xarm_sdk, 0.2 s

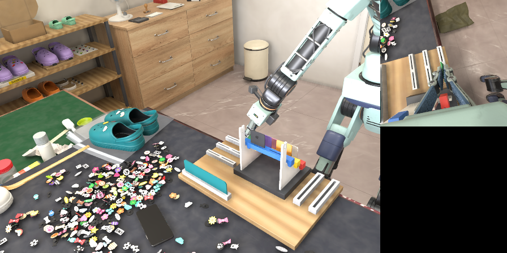R 456 -281 80, 1 -49 -87, -100 -2 0, 4. Base. Camera 1229 339 771, -53 -65 -54, -72 68 -11
arm.set_servo_cartesian([456.2, -281.0, 80.2, -180.0, -29.2, -88.8])
arm.set_gripper_position(26)
base.move(0.0, 0.0, 0.0)

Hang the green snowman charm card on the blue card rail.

arm.set_servo_cartesian([455.1, -272.9, 110.2, -179.7, -29.1, -89.0])
arm.set_gripper_position(0)
base.move(0.0, -0.1, 0.0)
